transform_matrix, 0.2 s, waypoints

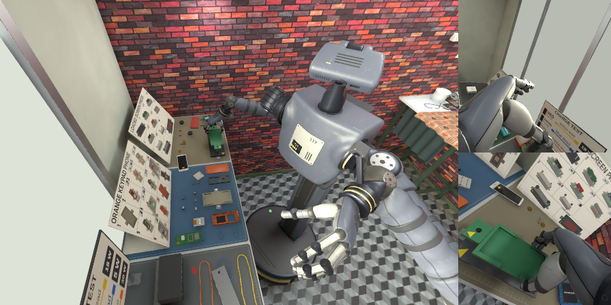R 176 -569 927, 0 0 -100, 91 -41 0, 68, tips 14 4 124, 23 87 125, 6 87 125, -10 43 56, -22 42 51. L 483 245 1409, 80 -46 -38, -58 -73 -35, 96, tips 15 12 123, 21 -106 124, 4 -106 125, -13 -107 122, -28 -104 102. Base. Camera 678 314 1805, -40 -57 -72, -83 56 1
right matrix: 0.409 0.913 -0.004 0.176 0.913 -0.409 0.001 -0.569 -0.001 -0.004 -1.000 0.927; gripper: 0.068; thumb: 0.014 0.004 0.124; index: 0.023 0.087 0.125; middle: 0.006 0.087 0.125; ring: -0.010 0.043 0.056; little: -0.022 0.042 0.051
left matrix: 0.117 -0.582 0.805 0.483 -0.506 -0.732 -0.456 0.245 0.855 -0.353 -0.380 1.409; gripper: 0.096; thumb: 0.015 0.012 0.123; index: 0.021 -0.106 0.124; middle: 0.004 -0.106 0.125; ring: -0.013 -0.107 0.122; little: -0.028 -0.104 0.102
base: 0.000 0.000 0.000

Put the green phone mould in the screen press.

right matrix: 0.417 0.909 0.014 0.176 0.909 -0.417 0.008 -0.569 0.013 0.010 -1.000 0.925; gripper: 0.054; thumb: 0.016 0.035 0.122; index: 0.022 0.073 0.125; middle: 0.006 0.074 0.123; ring: -0.011 0.042 0.056; little: -0.021 0.041 0.052
left matrix: 0.117 -0.582 0.805 0.483 -0.505 -0.733 -0.456 0.245 0.855 -0.353 -0.380 1.409
